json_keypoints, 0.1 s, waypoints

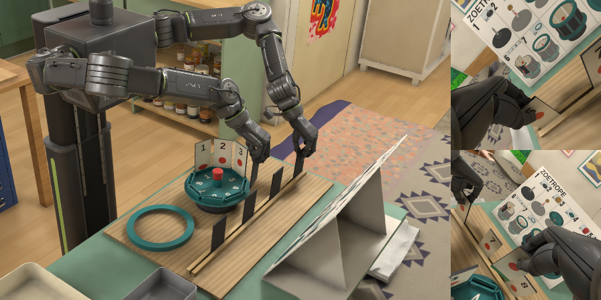R 571 33 180, 0 3 -100, 95 30 0, 0, tips 13 34 105, 20 46 105, 6 45 106, -8 34 49, -18 34 44. L 596 248 95, 0 0 -100, -100 0 0, 2, tips 13 -30 105, 20 -45 106, 6 -45 106, -8 -34 55, -18 -33 50. Base. Camera 1185 -995 943, -48 70 -53, 81 59 4
{"right": {"points": [571.2, 29.2, 299.7, 561.1, 29.8, 179.7, 580.1, 35.9, 179.8], "thumb": [12.9, 33.7, 104.6], "index": [19.7, 45.9, 105.3], "middle": [5.5, 44.9, 105.7], "ring": [-8.4, 34.2, 48.7], "little": [-18.2, 33.9, 43.9]}, "left": {"points": [596.3, 247.9, 215.3, 584.9, 247.8, 95.4, 606.8, 247.9, 95.3], "thumb": [13.0, -30.3, 104.6], "index": [20.2, -44.8, 106.2], "middle": [5.8, -44.8, 105.6], "ring": [-7.9, -33.6, 54.9], "little": [-18.1, -32.9, 50.2]}, "base": [0.0, 0.0, 0.000]}

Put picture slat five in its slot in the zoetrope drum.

{"right": {"points": [543.7, 16.0, 289.2, 534.0, 28.7, 169.9, 551.7, 37.8, 171.1], "thumb": [14.6, 48.7, 98.6], "index": [18.1, 39.2, 102.7], "middle": [4.6, 36.7, 101.4], "ring": [-8.5, 34.4, 48.5], "little": [-17.9, 34.0, 43.6]}, "left": {"points": [595.8, 245.7, 216.3, 585.4, 245.7, 96.3, 605.7, 245.7, 96.2], "thumb": [14.3, -44.9, 98.7], "index": [18.8, -39.1, 103.7], "middle": [4.8, -39.0, 101.9], "ring": [-8.0, -33.6, 51.9], "little": [-17.6, -32.9, 48.7]}, "base": [-0.2, 0.3, 0.000]}
